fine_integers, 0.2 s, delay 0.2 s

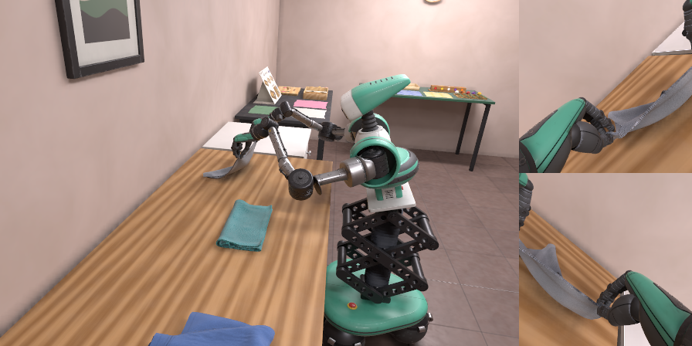R 651 -200 935, 25 2 -97, 97 7 25, 0, tips 15 39 125, 23 51 126, 7 51 125, -10 43 56, -22 41 51. L 670 47 933, 23 -4 -97, -95 19 -23, 0, tips 13 -38 125, 24 -53 126, 4 -52 126, -10 -43 56, -22 -42 51. Base. Camera 261 1647 1540, 18 -90 -39, -98 -21 3
65072,-20031,93453,20149,21698,2789,0,1543,3890,12519,2334,5134,12552,738,5128,12517,-1005,4304,5595,-2173,4146,5112,66977,4699,93315,-18837,23051,-2672,0,1330,-3790,12525,2442,-5271,12599,380,-5185,12593,-1037,-4293,5566,-2191,-4158,5111,0,0,0

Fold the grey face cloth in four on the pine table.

66376,-19154,97105,19775,21592,3271,0,1775,6275,11553,2062,4035,12082,556,4152,12014,-1020,4333,5573,-2134,4145,5112,68037,5600,97015,-18690,22704,-3176,0,1746,-6258,11538,2100,-4097,12124,486,-4011,11980,-1058,-4328,5538,-2125,-4079,5144,0,2,1
